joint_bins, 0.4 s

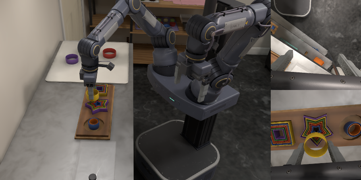R joints -22 51 -2 64 -18 73 59, 570 -46 104, 0 -1 -100, 52 85 -1, 55. L joints -16 0 -17 88 -20 92 -2, 372 328 291, 0 0 -100, 0 100 0, 110. Torso joints 438. Base. Camera 953 841 833, -46 -66 -60, -84 54 4

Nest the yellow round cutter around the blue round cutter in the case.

111 184 130 39 133 165 135 116 128 128 128 128 128 128 128 255 128 128 128 128
